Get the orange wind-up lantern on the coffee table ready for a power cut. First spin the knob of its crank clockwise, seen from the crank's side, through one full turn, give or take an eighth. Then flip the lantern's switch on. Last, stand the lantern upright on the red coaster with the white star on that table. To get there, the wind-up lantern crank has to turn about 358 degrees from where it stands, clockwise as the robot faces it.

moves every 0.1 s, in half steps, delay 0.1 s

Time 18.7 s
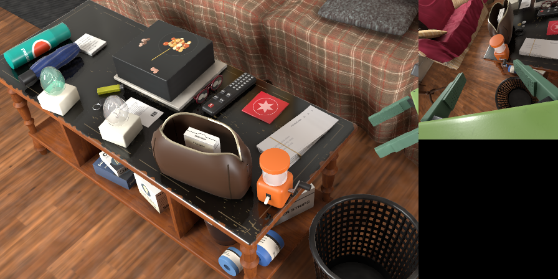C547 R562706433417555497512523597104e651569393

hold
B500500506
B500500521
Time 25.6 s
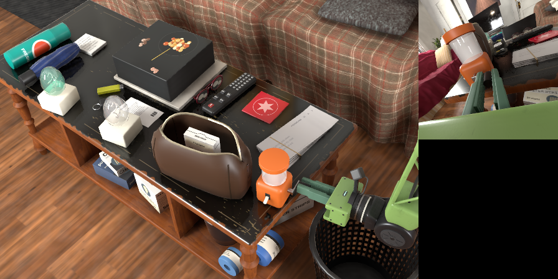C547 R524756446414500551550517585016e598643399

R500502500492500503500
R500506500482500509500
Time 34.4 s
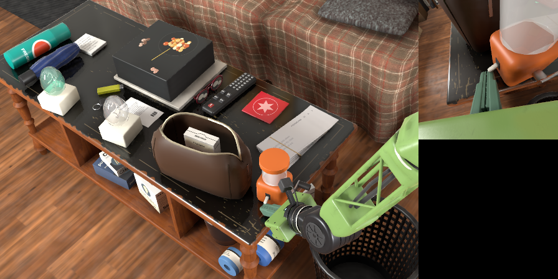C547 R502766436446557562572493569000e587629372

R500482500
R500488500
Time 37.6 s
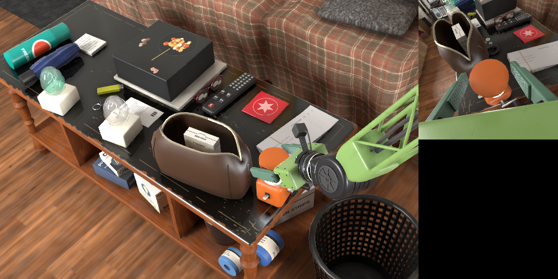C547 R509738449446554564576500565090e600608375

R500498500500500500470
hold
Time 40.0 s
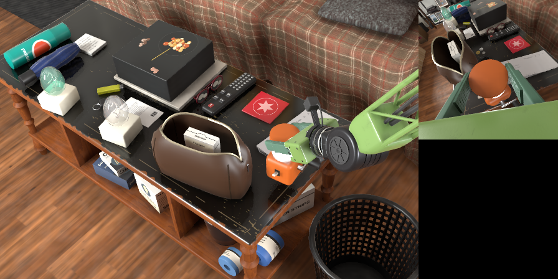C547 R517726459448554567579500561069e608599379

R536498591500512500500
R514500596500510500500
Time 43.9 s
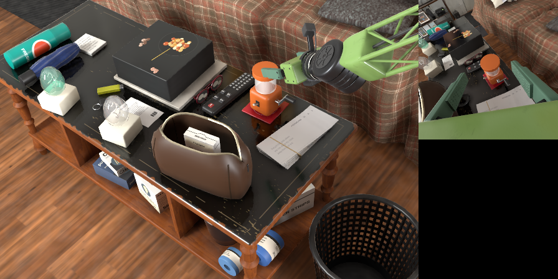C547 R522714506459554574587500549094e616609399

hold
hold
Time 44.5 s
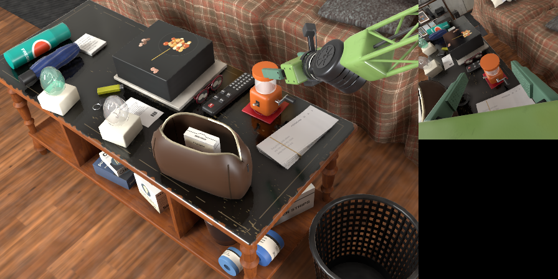C547 R522714506459554573587500549094e616608399

hold
hold
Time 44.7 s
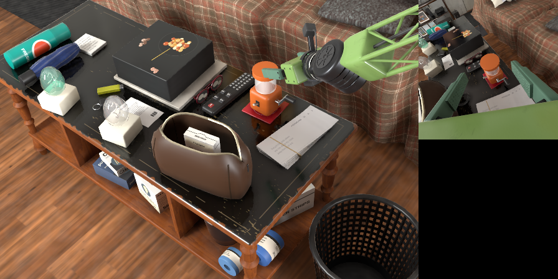C547 R522714506459554573587500549094e616608399

done
